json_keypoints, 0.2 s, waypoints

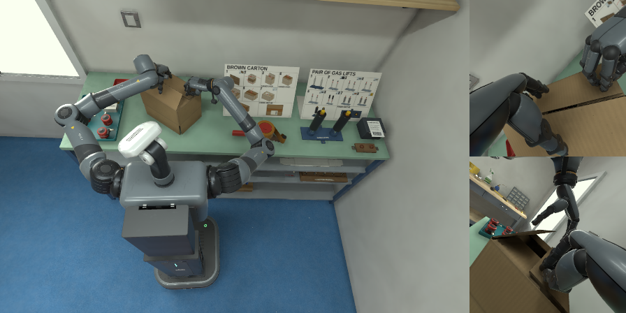R 618 -48 1052, 19 47 -86, 30 81 51, 0, tips 15 43 120, 24 51 125, 6 52 125, -13 51 121. L 641 70 1095, 0 1 -100, -96 28 0, 96, tips 17 7 123, 29 -105 124, 6 -107 125, -18 -107 121. Base. Camera -324 -156 2044, 49 -10 -86, -6 -100 8
{"right": {"points": [595.5, -104.6, 1155.4, 615.0, -56.2, 1046.9, 621.0, -40.0, 1057.1], "thumb": [14.7, 43.0, 119.5], "index": [23.8, 50.5, 124.9], "middle": [5.6, 52.5, 125.1], "ring": [-13.0, 51.3, 121.1]}, "left": {"points": [641.5, 68.8, 1215.2, 585.6, 85.7, 1095.4, 697.1, 53.5, 1095.1], "thumb": [17.3, 7.4, 123.2], "index": [28.9, -104.9, 123.9], "middle": [5.6, -106.5, 125.1], "ring": [-18.0, -107.2, 120.8]}, "base": [0.0, 0.0, 0.000]}

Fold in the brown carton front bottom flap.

{"right": {"points": [596.2, -104.6, 1152.2, 615.6, -56.3, 1043.6, 621.6, -40.1, 1053.7], "thumb": [14.6, 39.3, 120.8], "index": [23.8, 52.3, 125.2], "middle": [5.6, 51.7, 124.5], "ring": [-12.9, 51.0, 120.4]}, "left": {"points": [656.2, 65.6, 1248.0, 599.7, 86.0, 1129.1, 709.8, 50.1, 1127.0], "thumb": [17.3, 12.4, 122.2], "index": [28.7, -106.6, 123.6], "middle": [5.6, -106.7, 125.0], "ring": [-17.9, -107.7, 120.9]}}
